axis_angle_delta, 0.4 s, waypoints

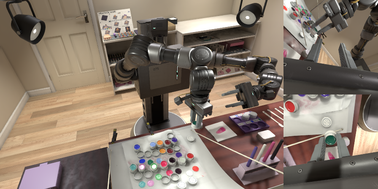R 561 -34 93, 0 0 -100, -99 -14 0, 26. L 538 124 151, -3 -100 -2, -71 0 71, 41. Base. Camera 1029 -355 623, -81 17 -57, 26 96 -8

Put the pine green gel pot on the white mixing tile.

right position: 0.2 5.6 -4.4; rotation: 0.93 -0.37 0.04 0.4; gripper: 2.3
left position: 0.0 0.0 0.0; rotation: -0.98 0.20 -0.04 1.1
base: 0.0 0.0 0.0
